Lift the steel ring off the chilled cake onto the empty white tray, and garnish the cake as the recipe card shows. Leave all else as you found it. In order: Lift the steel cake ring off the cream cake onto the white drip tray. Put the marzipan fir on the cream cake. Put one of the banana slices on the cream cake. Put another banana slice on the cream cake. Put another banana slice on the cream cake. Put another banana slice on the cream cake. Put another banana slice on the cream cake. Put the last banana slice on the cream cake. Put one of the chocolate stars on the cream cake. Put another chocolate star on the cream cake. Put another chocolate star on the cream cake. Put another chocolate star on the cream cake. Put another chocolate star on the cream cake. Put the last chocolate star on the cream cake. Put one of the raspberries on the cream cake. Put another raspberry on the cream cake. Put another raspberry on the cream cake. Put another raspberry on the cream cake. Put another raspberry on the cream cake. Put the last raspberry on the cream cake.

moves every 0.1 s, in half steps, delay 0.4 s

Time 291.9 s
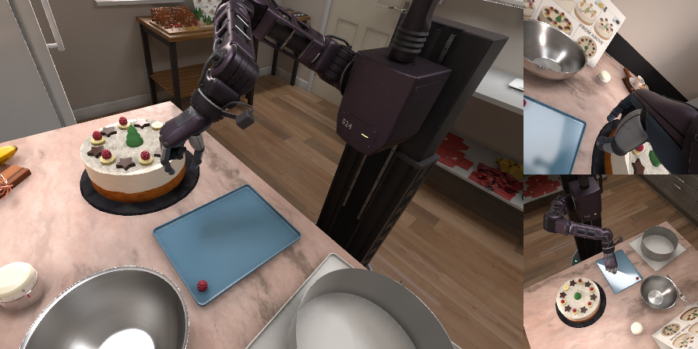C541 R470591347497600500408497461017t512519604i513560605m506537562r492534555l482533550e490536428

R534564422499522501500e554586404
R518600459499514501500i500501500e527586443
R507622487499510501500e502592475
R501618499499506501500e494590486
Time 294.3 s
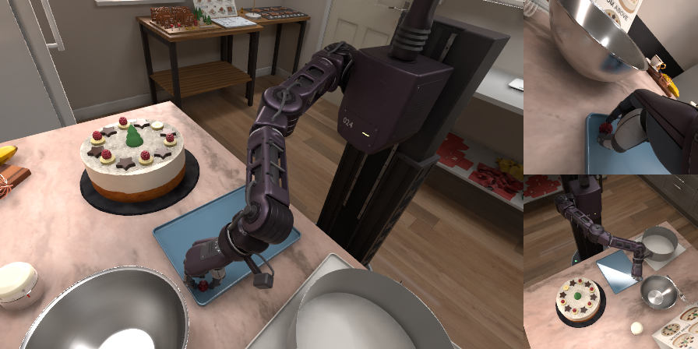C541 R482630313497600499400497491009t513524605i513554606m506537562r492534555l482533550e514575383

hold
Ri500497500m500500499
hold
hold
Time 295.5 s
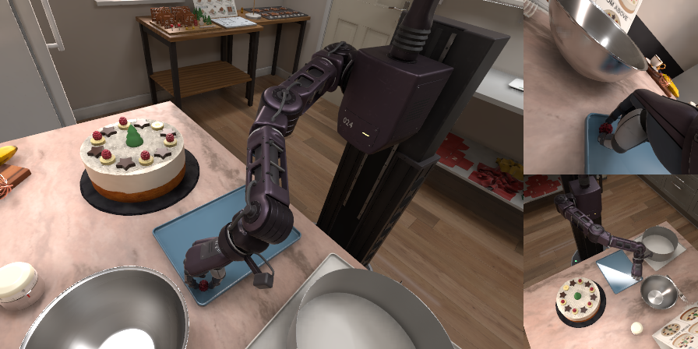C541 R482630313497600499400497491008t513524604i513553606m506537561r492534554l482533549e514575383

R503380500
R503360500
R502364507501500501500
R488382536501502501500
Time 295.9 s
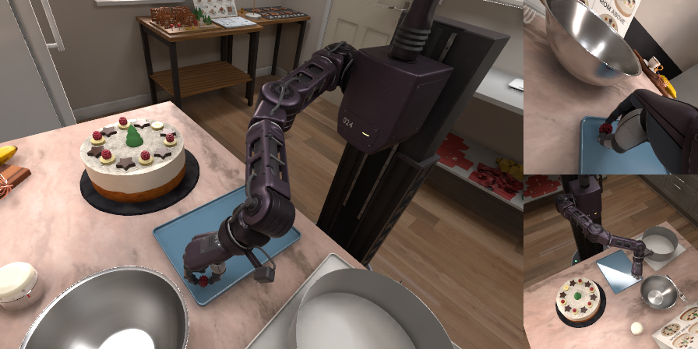C541 R482624313497600499400497491008t513524604i513553606m506537561r492534554l482533549e512573384

R471412570500504500500
R453448605501506499500e439416594
R447478624500506500500e444420607
R445496631500506500500e452432610
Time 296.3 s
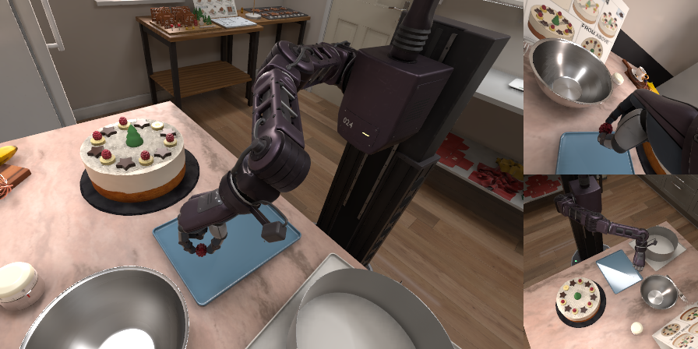C541 R482598314496600500400496492008t513524604i513553606m506537561r492534554l482533549e514553384

R447500629501506499500e455450612
R447498627501506499500e458468612
R445500628501506499500e462480614
R445500628500506500500e469488615
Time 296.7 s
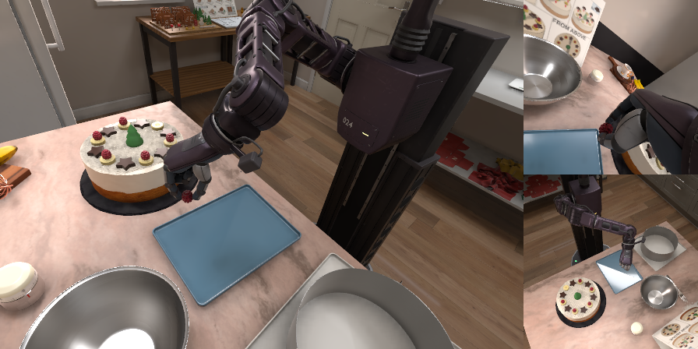C541 R473589334496600500400495495008t513524604i513553606m506537561r492534554l482533549e505535400

R447498629500506500500e476494616
R448498625501506499500e483500612
R447498627503506500500e486510615
R447498627501506501500e490522616
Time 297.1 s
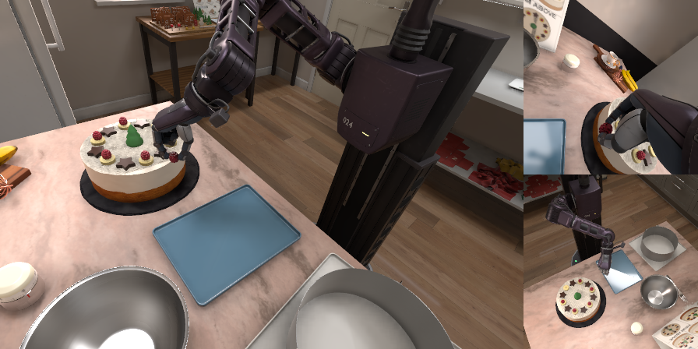C541 R461589360496600500400496499008t513524604i513553606m506537561r492534554l482533549e496527423

R447498627501506501500e497528612
R447498627500506500500e506528606
R451498617501506499500e511526595
R469498575
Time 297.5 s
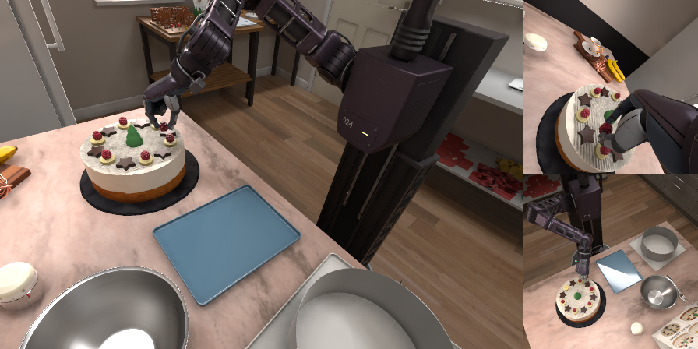C541 R450589386496600500400496503008t513524604i513553606m506537561r492534554l482533549e492527446

R489500531501502501500
hold
hold
R501498499
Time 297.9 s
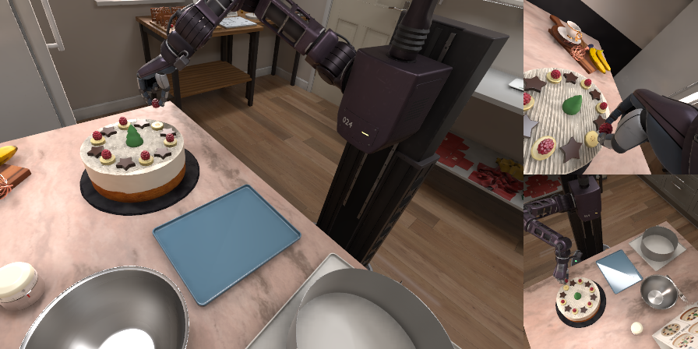C541 R439589410497600500400497507008t513524604i513553606m506537561r492534554l482533549e493533468

hold
R501502499
R499524496
R497548494e483534497
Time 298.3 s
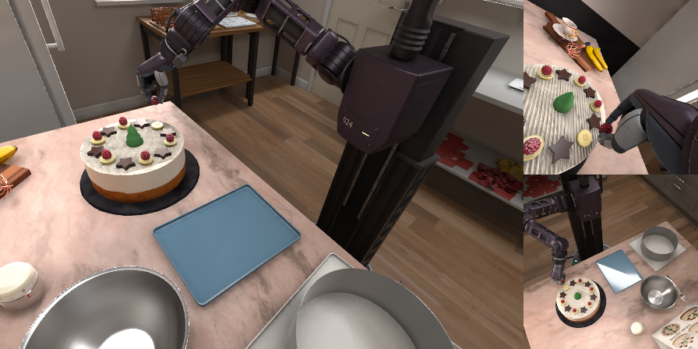C541 R438589411496600500400496507008t513524604i513553606m506537561r492534554l482533549e493534471

R497562497
R500560500
R503544500
R504528499t500502500
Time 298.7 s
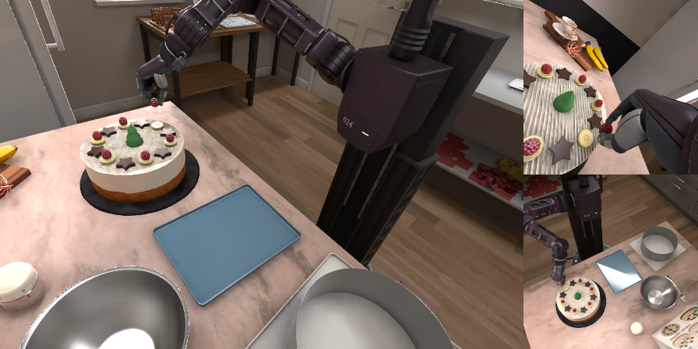C541 R438592411496600501400496507008t513524604i513553606m506537561r492534554l482533549e493535470

Rt500501500i500499500e496514504
Rt500499500i500501500
Rt500497500i500503500
Rt500495500i500505500
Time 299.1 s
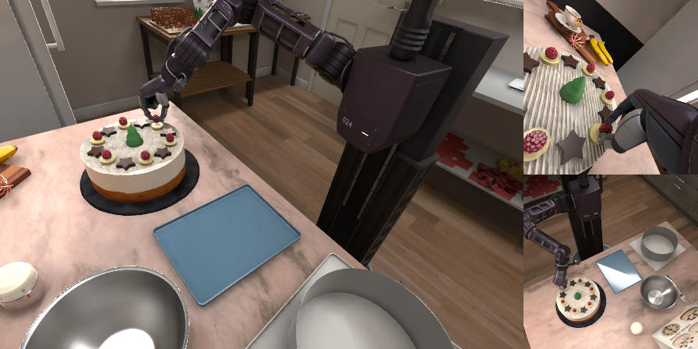C541 R437603411496600501400496507008t513524604i513553606m506537561r492534554l482533549e489541470

Rt500494500i500507499m500500501r500500501l500500501
Rt500498500i500505499
Ri500502500
Rm500500501
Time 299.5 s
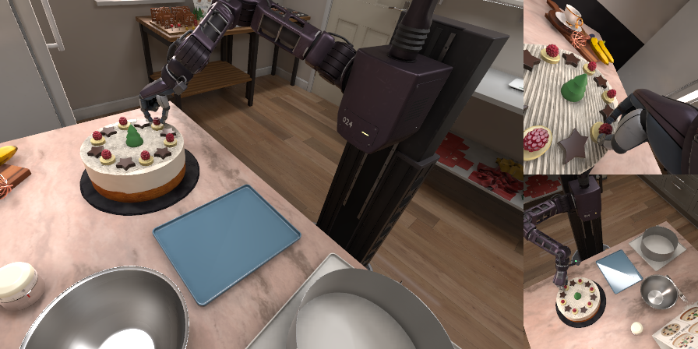C541 R437604411496600500400496508011t513522604i513555606m506537561r492534554l482533549e489543470

Ri500499500
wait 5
R503500497
hold
hold
hold
R503488500
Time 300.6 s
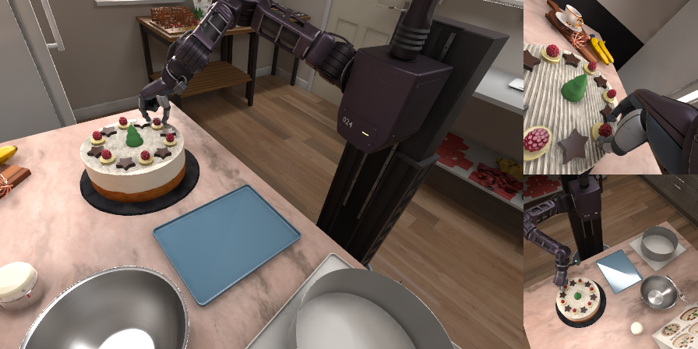C541 R437603411496600500400496507016t513519604i513560605m506537562r492534555l482533550e489543470

R503474500t500499500i500501500
R503448500
R508428500t500494500i500506500
R525418500t500492500i500507500
R547418501t500495500i500505500e524464518
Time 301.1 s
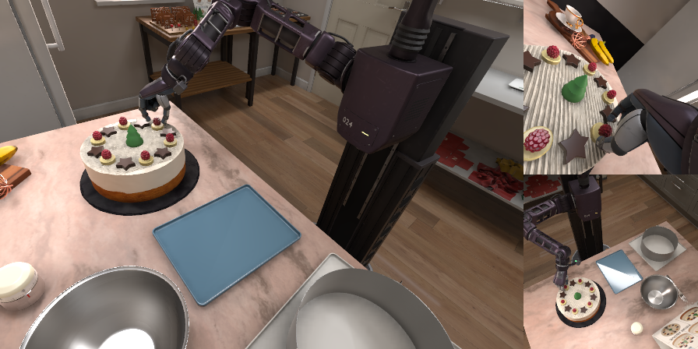C541 R437602411496600500400496507016t513519604i513560605m506537562r492534555l482533550e489543470

R568424502t500486500i500513500e533454521
R579432504t500495500i500505500e540444519
R585436504t500486500i500513500e543444519
R581440503t500484498i500516498e544446515
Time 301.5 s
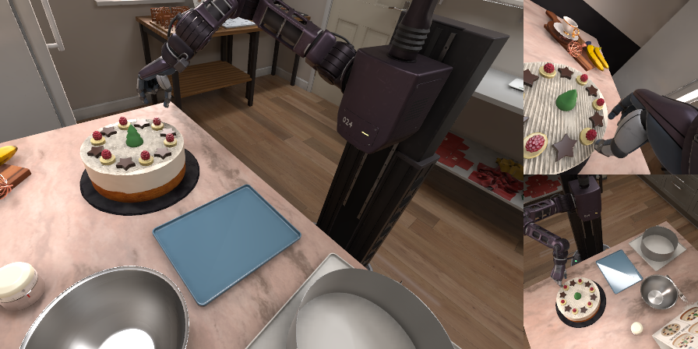C541 R440589411496600500400496508026t513513605i513566605m506537562r492534555l482533550e491539472

R552462501e531464508
R523484500
hold
hold
